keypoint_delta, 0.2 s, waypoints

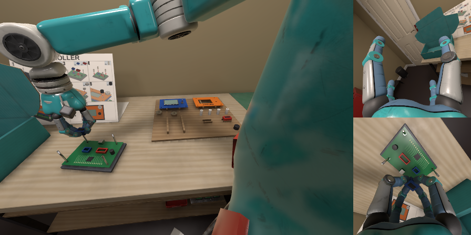R -281 235 258, -4 100 -1, -100 -4 2, 19, tips 0 -16 122, 12 0 122, 0 17 122, -14 0 123. L -453 -26 -266, -60 7 80, 78 -17 60, 126, tips 0 73 123, 73 0 123, 0 -73 123, -73 0 123. Base. Head -55 36. Camera 343, 0 59 81, 100 0 0

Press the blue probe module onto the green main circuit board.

R478530490490499500518501500t500527481i464500468m500461467r539500465 L500500500501499500501499500
